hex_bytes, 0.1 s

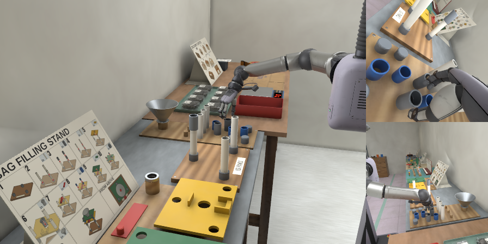R 199 543 1442, -1 100 0, -73 0 -68, 50, tips 12 8 105, 20 70 106, 5 71 105, -8 34 55. Base. Camera 617, 0 37 93, 100 1 0

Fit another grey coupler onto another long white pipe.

7FF80186D800800800793800800800800800800800800800800800800800800800
